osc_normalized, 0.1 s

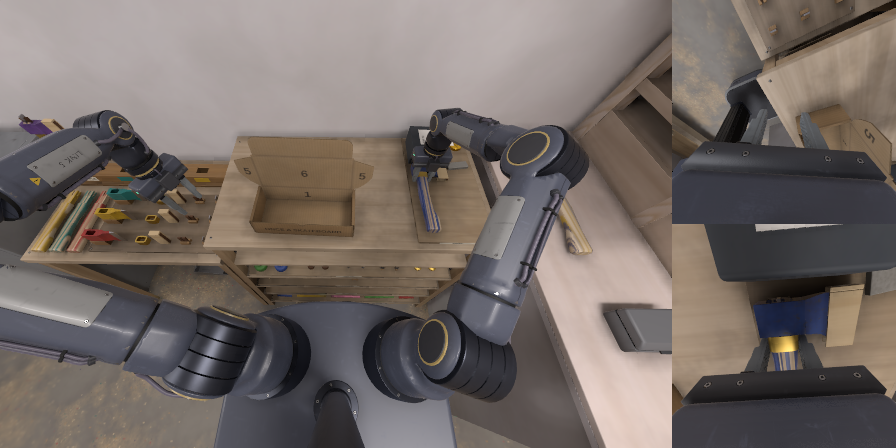R 615 -288 32, 0 0 -100, -1 -100 0, 39. L 414 398 154, -5 -24 -97, 89 -45 7, 47. Base. Head 1 60. Camera 41 1 692, 50 1 -87, 2 -100 0

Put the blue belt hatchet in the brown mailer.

[-0.002, 0.000, 0.068, 0.000, 0.000, 0.000, 0.98, 0.000, 0.000, 0.000, 0.000, 0.000, 0.000, 0.14, 0.000, 0.000, 0.000, 0.000, 0.000]
